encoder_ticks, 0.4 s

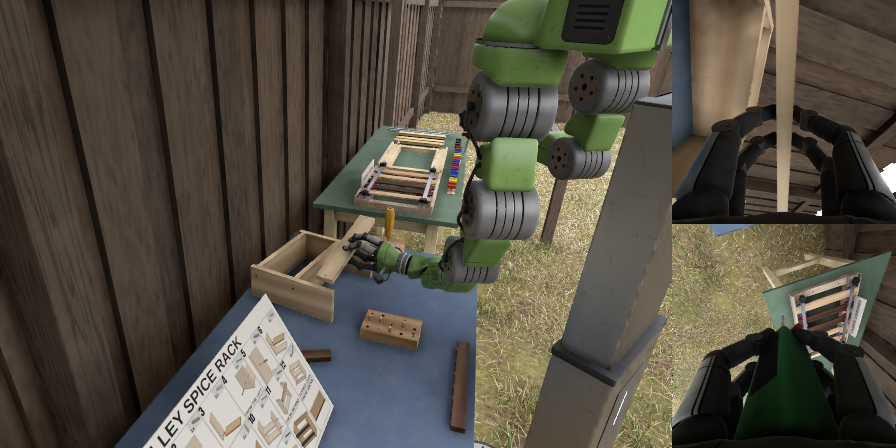R joints 29 10 67 58 120 147 72, 552 -459 432, 32 -18 -93, 90 35 24, 17, tips 20 -16 144, 18 18 145, -18 18 146, -18 -18 145. L joints -40 -14 33 41 -83 -80 -19, 539 99 162, 93 38 3, -12 22 97, 8, tips 18 12 146, 18 -12 146, -18 -12 146, -18 12 146. Torso joints 845. Base. Camera -292 890 790, 68 -60 -43, -65 -76 3
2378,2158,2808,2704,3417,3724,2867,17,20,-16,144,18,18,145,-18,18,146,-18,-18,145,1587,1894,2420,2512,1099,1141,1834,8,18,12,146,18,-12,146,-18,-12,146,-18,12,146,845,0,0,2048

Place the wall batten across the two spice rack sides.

2378,2156,2812,2704,3415,3727,2865,3,19,13,127,18,-24,117,-18,-23,121,-18,22,121,1577,1908,2395,2580,1128,1113,2083,0,18,-22,124,18,31,114,-18,31,113,-18,-31,114,845,0,0,2048
